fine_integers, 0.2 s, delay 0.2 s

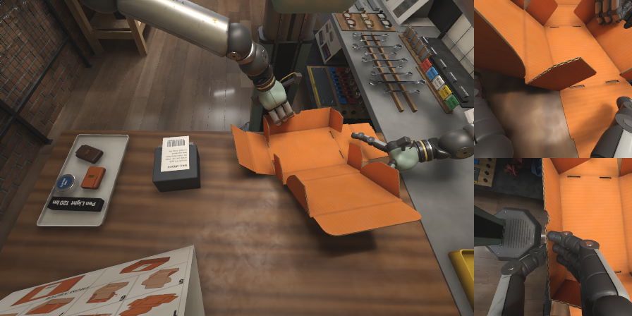R 324 -79 56, 6 50 -86, 98 13 14, 0, tips 0 -11 144, 23 1 143, 0 6 146, -23 11 147. L 501 125 29, -10 -84 -54, -99 11 1, 126, tips 0 102 125, 23 -101 129, 0 -101 130, -23 -101 129. Base. Camera 814 -270 612, -52 4 -86, 6 100 2
32440,-7860,5565,-17967,-21290,-6276,0,0,-1109,14379,2303,90,14297,0,608,14604,-2303,1093,14673,50110,12473,2914,15094,-16814,8209,12610,0,10222,12533,2303,-10145,12913,0,-10088,12953,-2303,-10144,12914,0,0,0

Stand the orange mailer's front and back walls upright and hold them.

33117,-7858,5904,-18071,-20967,-5723,0,0,1490,12822,2303,-626,13952,0,-973,13805,-2303,-776,13848,50113,12456,2922,15094,-16813,8206,12610,0,10259,12500,2303,-10202,12866,0,-10216,12836,-2303,-10203,12824,-3,1,-3
